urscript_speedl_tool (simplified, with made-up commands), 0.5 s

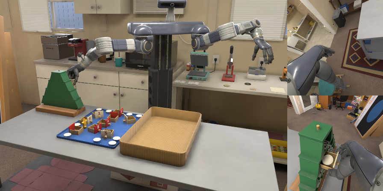R -486 453 1627, -17 87 -46, -93 1 36, 31, tips 15 15 124, 15 77 125, 6 45 63, -10 43 56, -22 42 51. L 735 293 1588, 0 100 0, -32 0 95, 96, tips 15 12 123, 21 -106 124, 4 -106 125, -13 -107 122, -28 -104 102. Base. Camera 629, 0 32 95, 100 0 0

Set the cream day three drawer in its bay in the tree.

right: speedl(in_tool([0.035, -0.001, 0.022, 0.00, 0.00, 0.00]), a=5)
right: rq_move(214)
right: set_thumb([0.000, 0.000, 0.000])
right: set_index([0.000, 0.000, 0.000])
right: set_middle([0.000, 0.000, 0.000])
right: set_ring([0.000, 0.000, 0.000])
right: set_little([0.000, 0.000, 0.000])
left: speedl(in_tool([0.000, 0.000, 0.000, 0.00, 0.00, 0.00]), a=5)
left: rq_move(0)
left: set_thumb([0.000, 0.000, 0.000])
left: set_index([0.000, 0.000, 0.000])
left: set_middle([0.000, 0.000, 0.000])
left: set_ring([0.000, 0.000, 0.000])
left: set_little([0.000, 0.000, 0.000])
set_base([0.000, 0.000, 0.000])
